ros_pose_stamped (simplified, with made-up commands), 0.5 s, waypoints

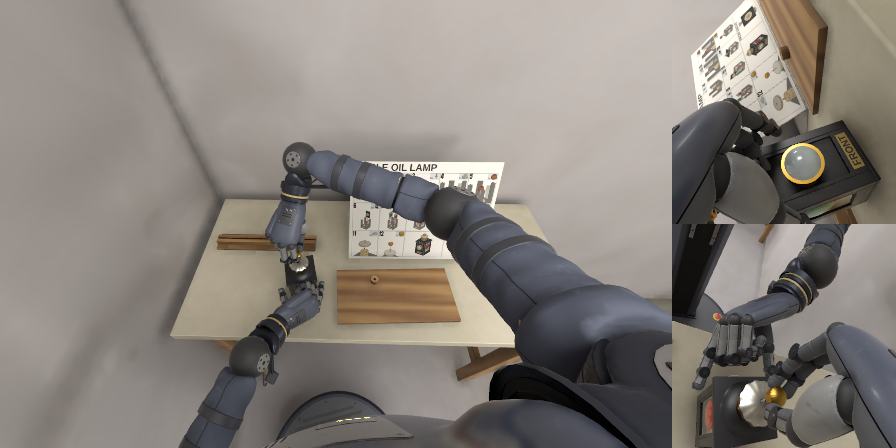R 473 1 180, -1 0 -100, -84 54 1, 11, tips 15 32 124, 23 58 125, 6 57 126, -10 43 56, -22 42 51. L 431 4 78, 89 -3 -45, 4 100 0, 62, tips 15 6 125, 15 -100 126, 6 -43 74, -10 -41 66, -22 -39 59. Camera 126 -15 708, 61 -14 -78, -22 -97 0
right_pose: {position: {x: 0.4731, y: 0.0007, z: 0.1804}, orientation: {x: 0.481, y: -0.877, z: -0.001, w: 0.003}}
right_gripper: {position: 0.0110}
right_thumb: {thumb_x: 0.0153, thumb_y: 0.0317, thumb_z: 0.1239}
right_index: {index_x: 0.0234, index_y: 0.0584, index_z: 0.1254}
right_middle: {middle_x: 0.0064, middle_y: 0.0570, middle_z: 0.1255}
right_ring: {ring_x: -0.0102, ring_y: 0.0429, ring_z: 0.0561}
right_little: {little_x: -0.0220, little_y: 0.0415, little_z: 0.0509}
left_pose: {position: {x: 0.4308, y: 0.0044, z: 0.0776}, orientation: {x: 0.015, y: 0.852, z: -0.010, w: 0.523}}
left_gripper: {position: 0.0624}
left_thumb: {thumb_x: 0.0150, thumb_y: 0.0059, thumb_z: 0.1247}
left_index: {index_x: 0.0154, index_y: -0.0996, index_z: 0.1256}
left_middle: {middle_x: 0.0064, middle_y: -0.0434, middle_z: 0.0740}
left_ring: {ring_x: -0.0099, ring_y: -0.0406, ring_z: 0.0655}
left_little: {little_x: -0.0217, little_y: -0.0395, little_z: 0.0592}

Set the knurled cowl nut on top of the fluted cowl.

right_pose: {position: {x: 0.4743, y: 0.0005, z: 0.1723}, orientation: {x: 0.488, y: -0.873, z: 0.000, w: 0.002}}
right_gripper: {position: 0.0000}
right_thumb: {thumb_x: 0.0154, thumb_y: 0.0388, thumb_z: 0.1219}
right_index: {index_x: 0.0224, index_y: 0.0545, index_z: 0.1235}
right_middle: {middle_x: 0.0056, middle_y: 0.0540, middle_z: 0.1243}
right_ring: {ring_x: -0.0107, ring_y: 0.0424, ring_z: 0.0559}
right_little: {little_x: -0.0216, little_y: 0.0415, little_z: 0.0508}
left_pose: {position: {x: 0.4378, y: 0.0036, z: 0.0752}, orientation: {x: 0.015, y: 0.853, z: -0.011, w: 0.522}}
left_gripper: {position: 0.0520}
left_thumb: {thumb_x: 0.0152, thumb_y: -0.0009, thumb_z: 0.1248}
left_index: {index_x: 0.0155, index_y: -0.0913, index_z: 0.1258}
left_middle: {middle_x: 0.0063, middle_y: -0.0433, middle_z: 0.0740}
left_ring: {ring_x: -0.0100, ring_y: -0.0406, ring_z: 0.0653}
left_little: {little_x: -0.0215, little_y: -0.0395, little_z: 0.0593}
